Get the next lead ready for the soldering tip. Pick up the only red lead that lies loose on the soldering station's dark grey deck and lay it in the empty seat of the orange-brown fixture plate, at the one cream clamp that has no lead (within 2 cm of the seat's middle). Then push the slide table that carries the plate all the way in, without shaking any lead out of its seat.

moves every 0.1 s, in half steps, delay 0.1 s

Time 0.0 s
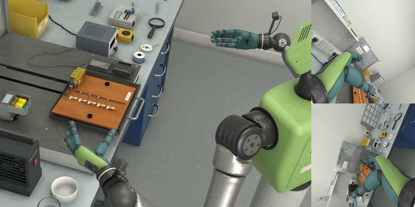C542 R600766646413489452451534580096t515488623i521606624m504606625r487607622l472604602e709811605 L488757503503491600600509498096t515512623i521394624m504394625r487393622l472396602e576821453

hold
Lm500502500
Li498500500m500519499r500511501l500502501
Li496500500m500544485r500542494l502524507
Li495500500m502554462r502563467l506554496
Lm502539457r503549448l507560468
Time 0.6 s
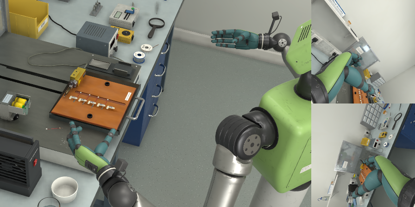C542 R600766646413489452451534580096t515488623i521606624m504606625r487607622l472604602e709811605 L488757503503491600600509498085t515512623i518395624m504430616r487425619l473413608e576821453

Li498500500m502516471r502521458l504536455
Ll501510466
Lm500501494l500500487
Li500501500m500500495r500499495l501499494
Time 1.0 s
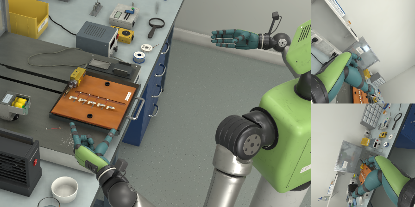C542 R600766646413489452451534580096t515488623i521606624m504606625r487607622l472604602e709811605 L488757503503491600600509498071t515512623i515395624m506457579r490461570l478462564e576821453

L491510511494504505500t500494501i500506501r500499496
L478524531481510511500t500489501i500511501
L466538549470514520500t500488501i500514498
L457548563460518524500t500489499i500514492
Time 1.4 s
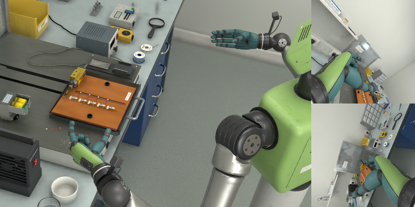C542 R600766646413489452451534580096t515488623i521606624m504606625r487607622l472604602e709811605 L485761507508501600599514492058t515504624i515405625m506456574r490460566l479461560e573820453

L451556572456520527500t500489493i500513484
L447562580451522531500t500487485i500511486
L445564587447524533500t500490485i501510492
L446564586446524532500t501492489i502510497
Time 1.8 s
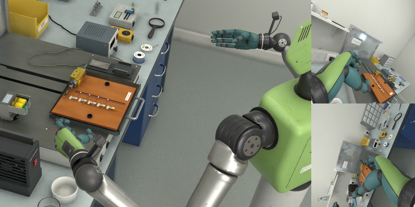C542 R600766646413489452451534580096t515488623i521606624m504606625r487607622l472604602e709811605 L475775524520537591591528469032t516487614i516423609m506456574r490460566l479461560e557814452

L446566586446524532500t501489495i501510499
L446566589447522533500t501490498i501510500
L447566590447522533500t501490499i500505500
L450566591449524532500i501504500
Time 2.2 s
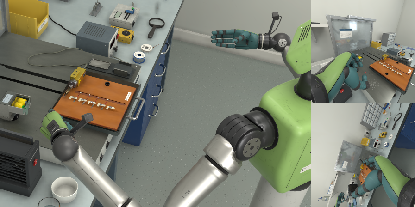C542 R600766646413489452451534580096t515488623i521606624m504606625r487607622l472604602e709811605 L463791542521574564575530441014t517475606i517435608m506457574r490460566l479461560e536801453

L452566587452522532500t500495500i500502500
L453562581455520530500t500503500i501504499
L458562575458518528500i500501500
L458572572466514525500t501498500
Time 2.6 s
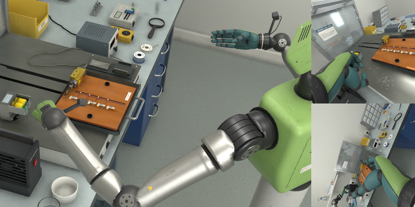C542 R600765646413489452451534580096t515488623i521606624m504606625r487607622l472604602e709811605 L452806559510595530557519420009t517472606i518439607m506457574r490460566l479461560e519787464

L463580569474512519500t501494498i501505498m500500499r500500499l500500499
L470576561481510514500t500501500i499500500
L476566552485506511500t500499501i500499501m500500501r501500500l500500501
L482556543489504508500t499499501i499497501m500500501r500500501l500500501
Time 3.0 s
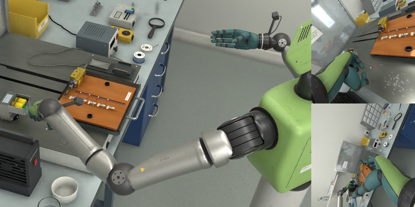C542 R600766646413489452451534580096t515488623i521606624m504606625r487607622l472604602e709811605 L444823571500599511547509412007t518470606i518440607m506457573r490460566l479461559e514787484

L488542531493504507500t500497500
L496522518
hold
hold
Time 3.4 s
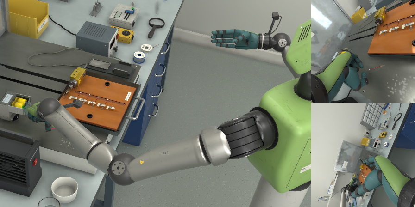C542 R600766646413489452451534580096t515488623i521606624m504606625r487607622l472604602e709811605 L441831576497600506545507411006t518468606i518438608m506457574r490460566l479461560e514788494

L500500500
L498504501
L499514508
L501524514500502500500
